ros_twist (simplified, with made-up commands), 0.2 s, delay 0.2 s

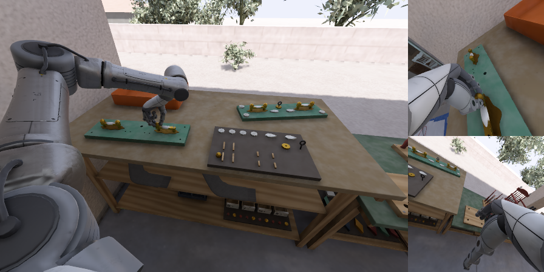R 501 -451 254, 0 0 -100, 100 0 0, 104, tips 9 -10 133, 25 112 135, 7 113 135, -11 113 131. L 556 529 67, 0 0 -100, 52 -85 0, 12, tips 16 -35 134, 26 -63 136, 7 -63 135, -11 -47 60. Base. Head 29 39. Camera 129 42 482, 68 38 -63, 49 -87 0

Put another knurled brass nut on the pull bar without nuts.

right_twist: {linear: {x: 0.000, y: 0.000, z: 0.000}, angular: {x: 0.00, y: 0.00, z: 0.00}}
right_gripper: {position: 0.104}
right_thumb: {thumb_x: 0.000, thumb_y: 0.000, thumb_z: 0.000}
right_index: {index_x: 0.000, index_y: 0.000, index_z: 0.000}
right_middle: {middle_x: 0.000, middle_y: 0.000, middle_z: 0.000}
right_ring: {ring_x: 0.000, ring_y: 0.000, ring_z: 0.000}
left_twist: {linear: {x: 0.000, y: 0.005, z: -0.001}, angular: {x: -0.01, y: 0.00, z: -1.47}}
left_gripper: {position: 0.000}
left_thumb: {thumb_x: 0.000, thumb_y: 0.000, thumb_z: 0.000}
left_index: {index_x: 0.000, index_y: 0.000, index_z: 0.000}
left_middle: {middle_x: 0.000, middle_y: 0.000, middle_z: 0.000}
left_ring: {ring_x: 0.000, ring_y: 0.000, ring_z: 0.000}
cmd_vel: {linear: {x: 0.000, y: 0.000}, angular: {z: 0.00}}
head: {pan: 0.00, tilt: 0.00}
